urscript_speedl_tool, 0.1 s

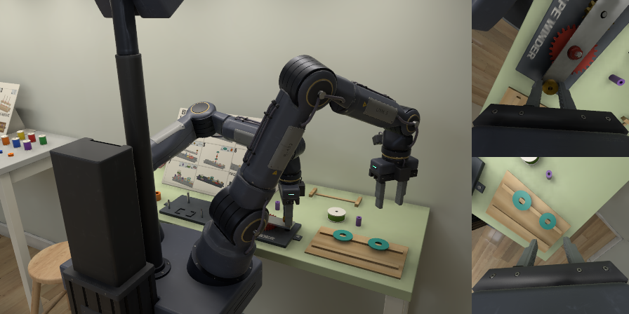R 391 510 947, 0 100 0, 96 0 28, 50. L 138 610 1043, 0 100 0, -2 0 100, 29. Base. Camera 663, -1 37 93, 100 2 0

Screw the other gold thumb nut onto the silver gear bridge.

speedl(in_tool([0.000, 0.000, 0.000, 0.00, 0.00, 0.00]), a=5) # right
rq_move(140) # right
speedl(in_tool([0.000, 0.000, 0.000, 0.00, 0.00, 0.00]), a=5) # left
rq_move(153) # left
set_base([0.000, 0.000, 0.00])
